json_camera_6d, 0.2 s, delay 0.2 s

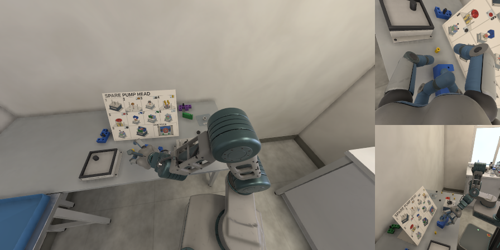R -249 151 661, -65 3 76, 70 -38 61, 30, tips 0 -24 157, 62 0 158, 0 25 158, 24 0 98. Base. Head 12 49. Camera 1544, 0 -66 -75
{"arm": {"position": [-0.249, 0.151, 0.661], "rotation": [-0.307, -0.925, -0.222, 0.696, -0.378, 0.611], "gripper": 0.030, "thumb": [0.000, -0.024, 0.157], "index": [0.062, 0.000, 0.158], "middle": [0.000, 0.025, 0.158], "ring": [0.024, 0.000, 0.098]}, "base": [0.000, 0.000, 0.000], "head": [0.202, 0.851]}

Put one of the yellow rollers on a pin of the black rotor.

{"arm": {"position": [-0.277, 0.145, 0.683], "rotation": [-0.422, -0.901, -0.101, 0.738, -0.406, 0.538], "gripper": 0.029, "thumb": [0.000, -0.025, 0.157], "index": [0.062, 0.000, 0.158], "middle": [0.000, 0.024, 0.158], "ring": [0.023, 0.000, 0.099]}, "base": [0.000, 0.000, 0.000], "head": [0.201, 0.850]}
